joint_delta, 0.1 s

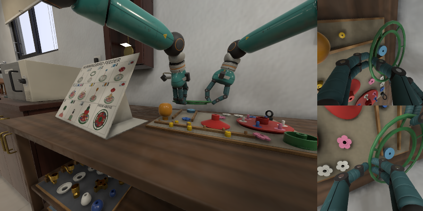R joints 123 66 -101 59 -54 67 138, 685 -292 80, 17 29 -94, 56 76 34, 3, tips 0 -11 145, 12 9 147, -12 9 147. L joints 132 22 -98 60 -84 51 29, 666 -144 84, 42 -29 -86, 66 -55 51, 2, tips 0 11 145, 12 -9 146, -12 -8 146. Torso joints 366. Base. Head -3 10. Camera 186 -5 145, 98 -5 -17, -5 -100 0

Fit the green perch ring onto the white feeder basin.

R569522471545483498524497t500510495i500492496m500492496 L539545499569476490555498t500490496i500507497m500506497 T499 B500500500
